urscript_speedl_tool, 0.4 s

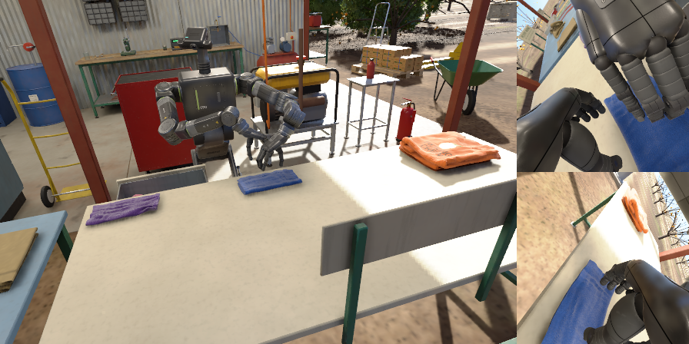R -31 609 1258, 9 95 -29, 97 -2 26, 69, tips 15 5 124, 21 89 125, 4 89 126, -13 89 121, -27 89 109. L 16 609 1161, 2 99 -14, 96 2 26, 69, tips 15 -5 124, 21 -88 125, 4 -88 125, -13 -89 121, -28 -91 109. Base. Camera 1516, -3 48 88, 100 6 0

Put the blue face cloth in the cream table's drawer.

speedl(in_tool([0.003, 0.004, 0.025, 0.00, 0.00, 0.00]), a=5) # right
rq_move(72) # right
set_thumb([0.000, 0.000, 0.000]) # right
set_index([0.000, 0.000, 0.000]) # right
set_middle([0.000, 0.000, 0.000]) # right
set_ring([0.000, 0.000, 0.000]) # right
set_little([0.000, 0.000, 0.000]) # right
speedl(in_tool([0.003, -0.001, 0.024, 0.00, 0.00, 0.00]), a=5) # left
rq_move(72) # left
set_thumb([0.000, 0.000, 0.000]) # left
set_index([0.000, 0.000, 0.000]) # left
set_middle([0.000, 0.000, 0.000]) # left
set_ring([0.000, 0.000, 0.000]) # left
set_little([0.000, 0.000, 0.000]) # left
set_base([0.000, 0.000, 0.000])
